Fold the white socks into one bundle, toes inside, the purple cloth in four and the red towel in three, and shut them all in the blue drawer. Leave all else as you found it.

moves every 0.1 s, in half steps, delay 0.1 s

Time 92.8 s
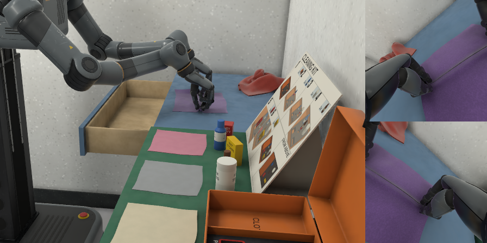C521 R525633627499600500600501496000t517534625i524551625m506552625r487540567e431590570 L527633675500600500400500504000t516466625i524449625m506449625r487459567e422600715

R499468498t500505499i500498500m500499500 L498466501t502483495i499509497m500507497r500500499
R499476498t502517495i499491497m500494496r500500499 L499476503t503472489i499515494m500511493r500500497
R499488498t504529488i499484493m500487492r500500497 L501488502t505464482i498521490m500515490
Rt505538482i498480491m500483490 Lt505464482m500515490r500500497
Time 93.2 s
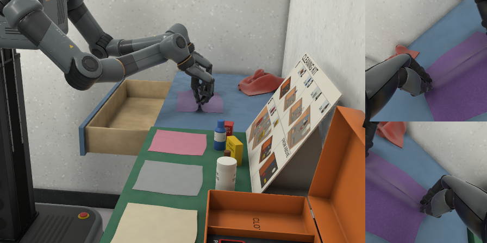C521 R524627627500600500600500496000t517535625i524550625m506550624r487540566e431589570 L526627675500600500400500504000t517464624i524449625m506452624r487459564e423599715

Rr500500497 Lr500500497
Rr500500497 Lr500500497
Rr500500497 Lr500500497
R502496499499498498500r500500497 L501498502500498500500r500500497
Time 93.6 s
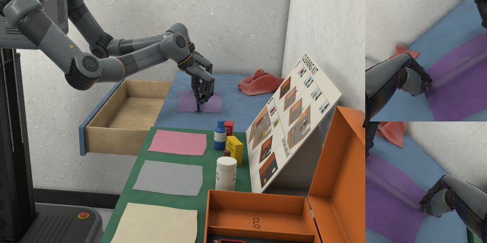C521 R524627627499600500600501496000t516536625i524550625m506548624r487540562e431589570 L526627675500600500400500504000t517463624i524449625m506452624r487459561e424599715

R509486501499494498500r500500497 L499486504499494498500
R518470502499488496500 L496470508501488496500r500499497
R528448507499480492500r500501497 L493450509502480493500
R538436512500472489500 L496438512500474489500
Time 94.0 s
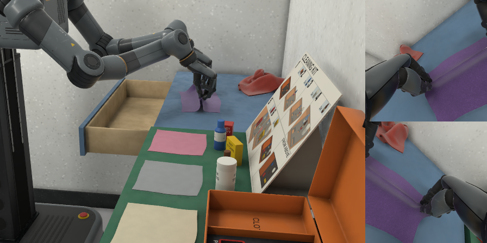C521 R528621629503600500600497505000t516536625i524550625m506548624r487541559e434586569 L526621676503600500400503495000t517463624i524449625m506452624r487459558e423600714

R551438518502468487500 L501440515502468487500r500499499
R561452523503466484500r500501499 L503454516504466486500
R565468528505466483500r500502499 L510470518505466485500r500499499
R566478532505466485500 L514480516505468485500
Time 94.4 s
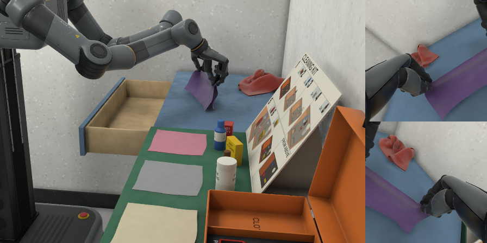C521 R541610634513599504595486529000t516536625i524550625m506548624r487542557e440578571 L527610680514599504405514471000t517463624i524449625m506452624r486458557e425600711

R567482534505466485500 L514482516506468487500
R565482534507468483500 L515484514507468485500
R560488532510474481500 L517492513509474484500
R552498528512480481500 L517500513511480483500
